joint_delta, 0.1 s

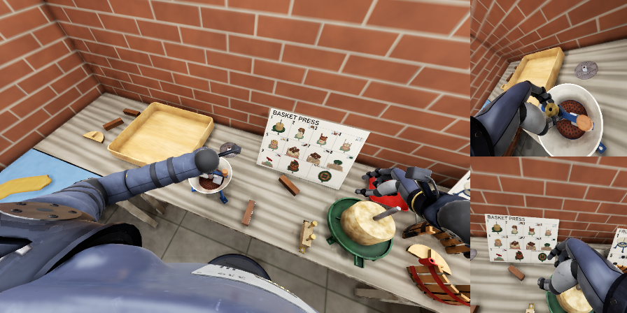R joints 1 79 -20 134 35 -49 94, 450 -269 1099, 18 47 -87, 93 -37 0, 27, tips 15 18 125, 15 76 125, 6 44 74, -10 40 66, -21 39 60. L joints 23 41 -52 118 6 -100 93, 450 237 957, 0 0 -100, -75 -66 0, 22, tips 19 -29 123, 24 -67 125, 6 -65 125, -10 -43 56, -22 -42 51. Torso joints 868. Base. Head 17 55. Camera 119 21 1568, 55 17 -82, 29 -96 0

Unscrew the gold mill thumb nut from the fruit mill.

R498502501499500503501501t500500500i500500500m500500501r500500499l500499499 L503496496500499496496485t501474489i498516495m499513495r500500500l501501501 B500500500
